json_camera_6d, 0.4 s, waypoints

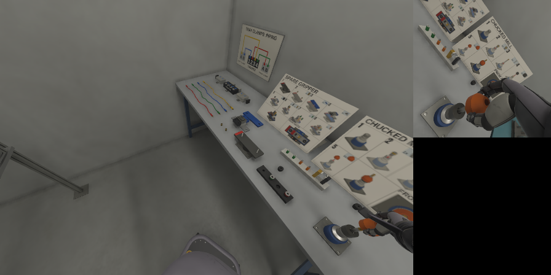R 486 263 405, 0 66 75, 85 -40 35, 36, tips 13 15 104, 20 64 105, 5 64 105, -9 36 47. Base. Camera 657, 0 -66 -75
{"arm": {"position": [0.486, 0.263, 0.405], "rotation": [-0.530, -0.635, 0.562, 0.848, -0.398, 0.350], "gripper": 0.036, "thumb": [0.013, 0.015, 0.104], "index": [0.020, 0.064, 0.105], "middle": [0.005, 0.064, 0.105], "ring": [-0.009, 0.036, 0.047]}, "base": [0.000, 0.000, 0.000]}

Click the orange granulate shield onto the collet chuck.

{"arm": {"position": [0.485, 0.284, 0.430], "rotation": [-0.530, -0.636, 0.561, 0.848, -0.398, 0.350], "gripper": 0.021, "thumb": [0.016, 0.050, 0.092], "index": [0.018, 0.048, 0.101], "middle": [0.005, 0.046, 0.099], "ring": [-0.009, 0.036, 0.047]}, "base": [0.000, 0.000, 0.000]}
